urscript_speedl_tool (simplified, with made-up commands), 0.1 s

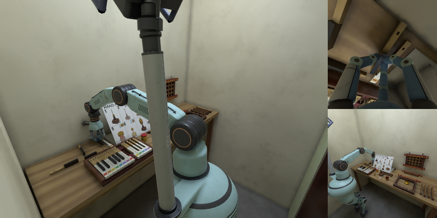R -454 614 950, 2 100 0, 62 -1 78, 6, tips 0 -14 146, 5 8 143, -5 8 143. Base. Camera 649, 0 37 93, 100 -1 0

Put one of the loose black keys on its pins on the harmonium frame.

speedl(in_tool([-0.001, 0.001, -0.043, 0.00, 0.00, 0.00]), a=5)
rq_move(228)
set_thumb([0.000, 0.000, 0.000])
set_index([0.000, 0.000, 0.000])
set_middle([0.000, 0.000, 0.000])
set_base([0.000, 0.000, 0.00])
